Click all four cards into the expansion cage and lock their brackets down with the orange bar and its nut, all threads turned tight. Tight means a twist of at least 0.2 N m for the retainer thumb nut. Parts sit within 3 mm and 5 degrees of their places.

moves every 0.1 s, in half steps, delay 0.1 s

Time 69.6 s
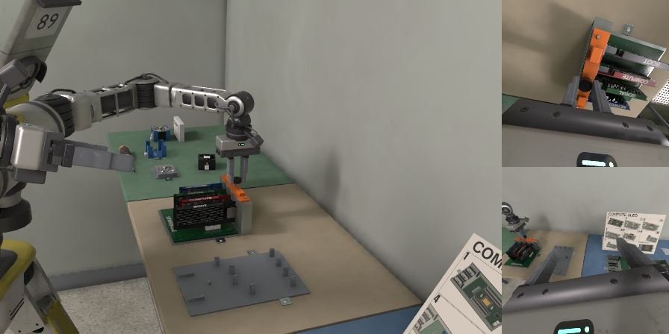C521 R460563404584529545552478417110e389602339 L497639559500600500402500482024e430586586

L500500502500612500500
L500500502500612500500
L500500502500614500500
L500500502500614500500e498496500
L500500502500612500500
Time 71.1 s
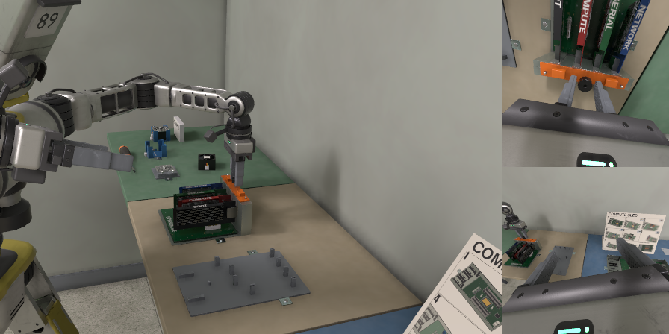C521 R460563404584529545552478417110e389603339 L497639559500600500449500586033e430586586

L500500500500388500500
L500500500500388500500
L500500500500386500500e498494500
L500500500500386500500
L500498500500388500500
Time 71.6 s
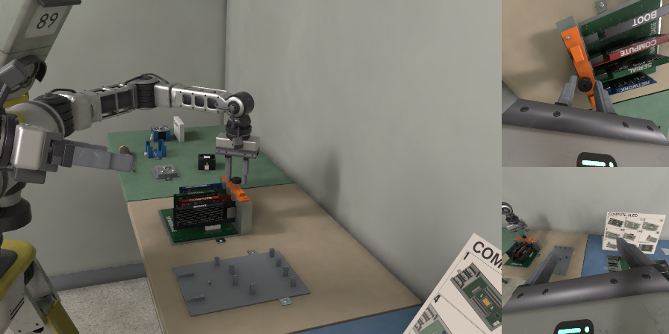C521 R460563404584529545552478417110e389603339 L497639559500600500400500500033e430586586

L500500500500388500500
L500500500500388500500
L500500500500388500500
L500500500502388500500e500494498
L500500500502386500500
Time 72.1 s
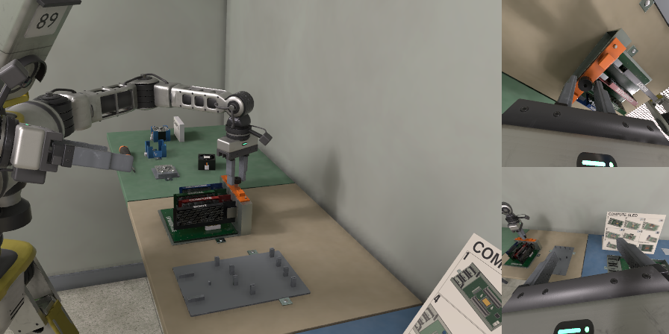C521 R460564404584529545552478417110e389603339 L497639559500600500448500415033e430586586

L500500498500386500500
L500500500498388500500
L500500500500388500500
L500500500500388500500
L500500500500388500500e502494498
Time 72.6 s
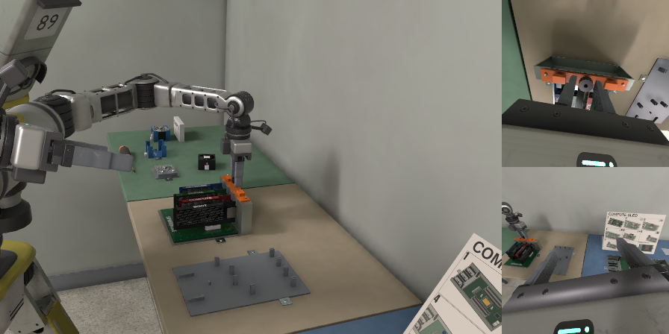C521 R460564404584529545552478417110e389602339 L497639559500600500555500417033e430586586

L500500502500388500500
L500500500500386500500
L500500498500386500500
L500500500500388500500
L500500500500388500500
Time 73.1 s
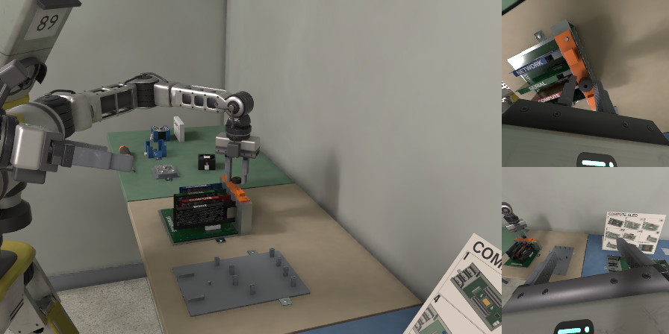C521 R460563404584529545552478417110e389602339 L497639559500600500600500494033e430586586

L500500500500388500500
L500500500500388500500e502492498
L500500500500394500500
L500500500500432500500
hold
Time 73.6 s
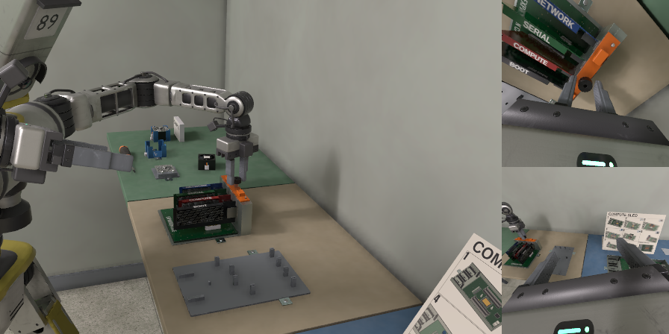C521 R460563404584529545552478417110e389602339 L497639559500600500567500575033e430585586

hold
L500500500500500500489
hold
hold
L500500500500500500496
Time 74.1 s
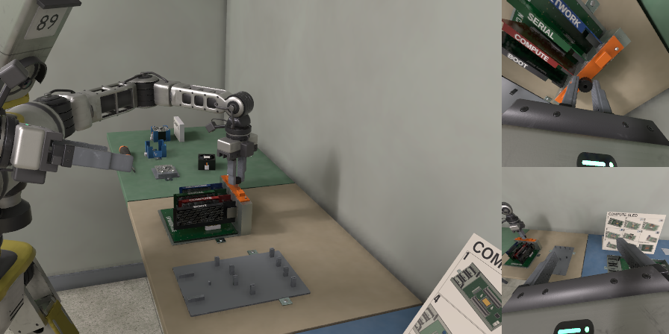C521 R460564404584529545552478417110e389602339 L497639559500600500565500576024e430585586

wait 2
L500500500500546500500
L500500500500592500500
L500500500500612500500
L500500498500612500500
L500500498500612500500
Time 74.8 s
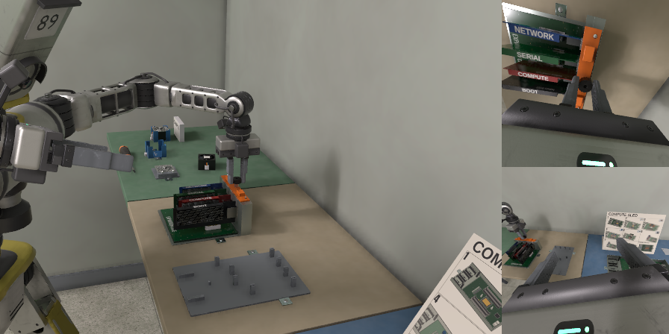C521 R460564404584529545552478417110e389602339 L497639559500600500599500513024e430586586

L500500498500612500500
L500500500500614500500e502494498
L498500500500614500500
L498500500500612500500
L498500500500612500500
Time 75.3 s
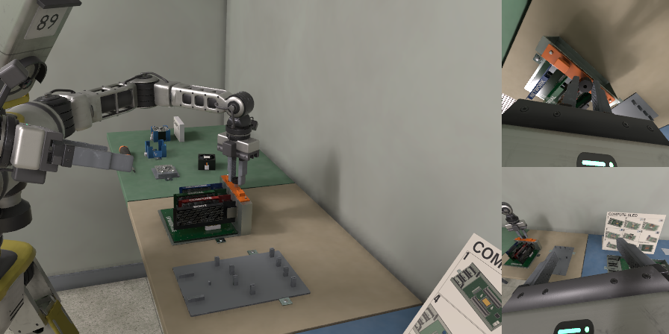C521 R460564404584529545552478417110e389602339 L497639559500600500562500422024e430586586

L498500500500614500500
L498500500500614500500
L498500500500612500500
L498500500500612500500e502496498
L498500500500612500500
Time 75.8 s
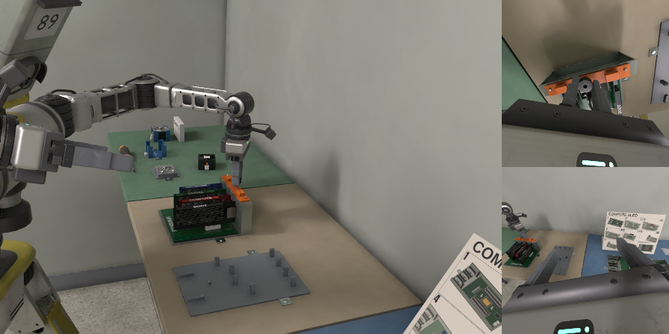C521 R460564404584529545552478417110e389602339 L497640559500600500465500406024e430586586

L498500502500612500500
L498500502500612500500
L498500502500614500500
L498500502500614500500
L500500502500612500500e498494500
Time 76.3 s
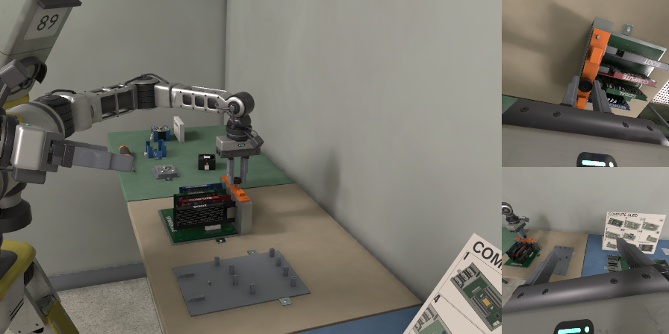C521 R460564404584529545552478417110e389602339 L497640559500600500402500482024e430587586

L500500502500612500500
L500500502500612500500
L500500502500612498500
L500500502500612498500
L500500502500614500500
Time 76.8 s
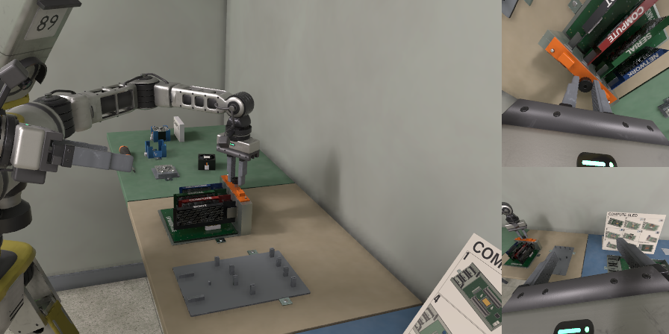C521 R460563404584529545552478417110e389602339 L497640559500600500433500575024e430586586

L500500502500614500500
L500500502500612500500e500498500
L500500500500604500510
L502500500500568500508
hold
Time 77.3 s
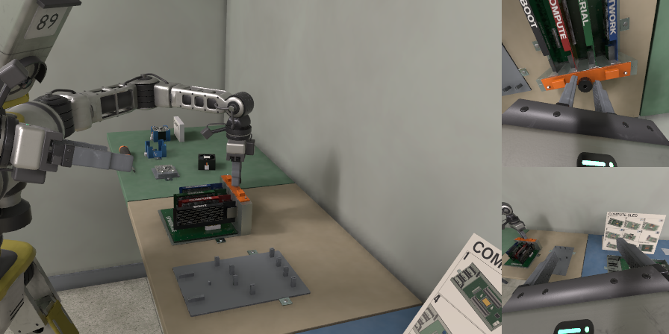C521 R460563404584529545552478417110e389602339 L497640559500600500517500599033e430586586

L500500500
L498500500500492500500
L498500500500454500500
L500500500500412500500
L500500500500392500500e498494500
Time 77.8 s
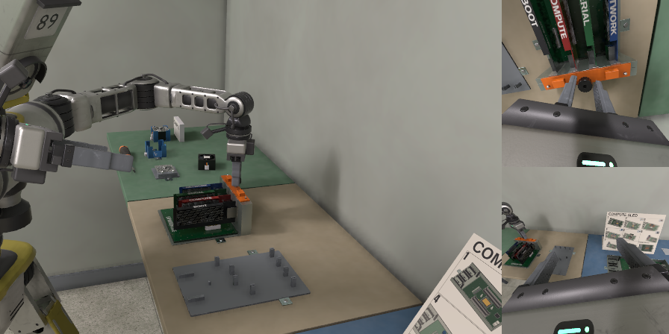C521 R460564404584529545552478417110e389602339 L497640559500600500487500599032e430587586

L500500500500388500500
L500498500500388500500
L500500500500388500500
L500500500500388500500
L500500498500388500500
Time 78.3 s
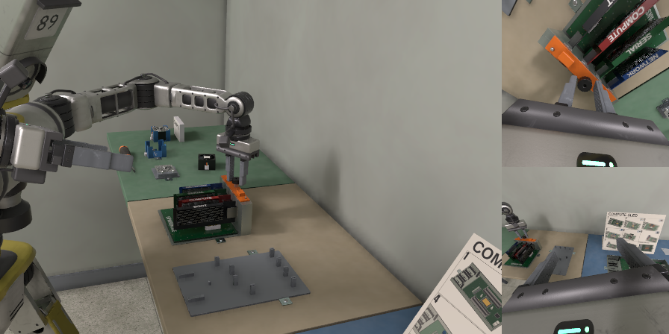C521 R460563404584529545552478417110e389602339 L497640559500600500409500541032e430586586

L500500498500386500500
L500500500500386500500e502494498
L500500502500388500500
L502500500500388500500
L500500500500388500500
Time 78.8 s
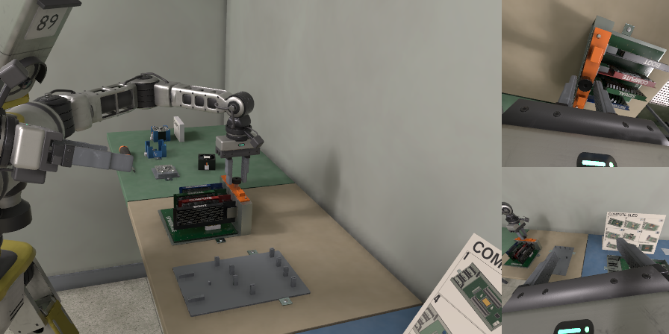C521 R460563404584529545552478417110e389602339 L497640559500600500418500442032e430586586

L500500500500388500500
L500500500500388500500
L500500500500386500500e502494498
L500500500500386500500
L500500500500388500500
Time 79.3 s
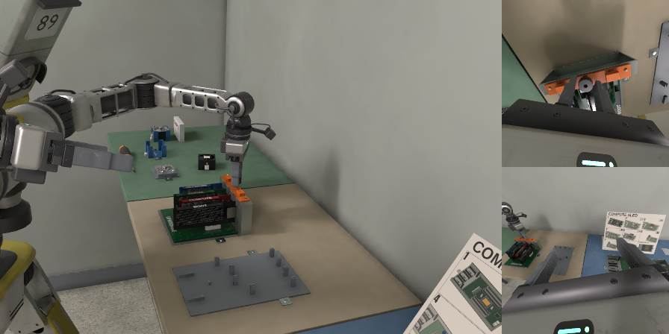C521 R460564404584529545552478417110e389602339 L497639559500600500507500400032e430586586

L500500500500388500500
L500500500500388500500
L500500500500388500500
L500500500500388500500
L500500500500386500500e502492498
